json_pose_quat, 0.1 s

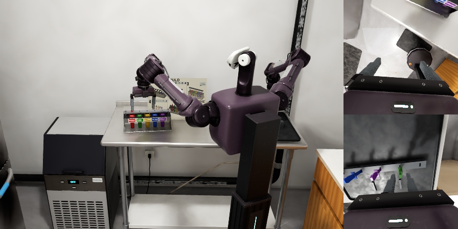R 399 -518 145, 0 0 -100, -45 -89 0, 29. L 430 355 288, 1 6 -100, -5 -100 -6, 110. Base. Camera -1244 919 1067, 83 -37 -42, -40 -91 0
{"right": {"position": [0.399, -0.518, 0.145], "rotation": [0.000, -0.973, 0.231, -0.002], "gripper": 0.029}, "left": {"position": [0.430, 0.355, 0.288], "rotation": [0.028, -0.999, 0.025, -0.006], "gripper": 0.110}, "base": [0.000, 0.000, 0.000]}

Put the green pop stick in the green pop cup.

{"right": {"position": [0.399, -0.517, 0.129], "rotation": [-0.002, -0.974, 0.225, -0.004]}}
